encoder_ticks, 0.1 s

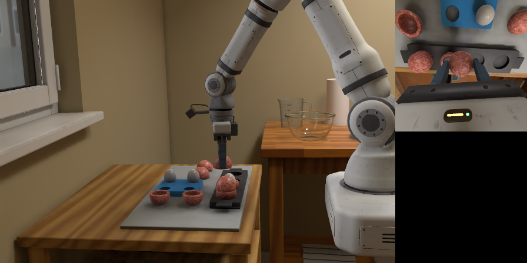R joints 23 21 124 0 34 -32, 452 -164 100, 1 -1 -100, 16 -99 1, 52. Torso joints 556. Base. Camera 267 1190 440, 18 -97 -18, -98 -18 -4
2306,2289,3458,2044,2437,1686,52,556,0,0,2048

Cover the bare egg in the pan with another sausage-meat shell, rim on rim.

2282,2262,3505,2048,2421,1702,51,556,0,0,2048
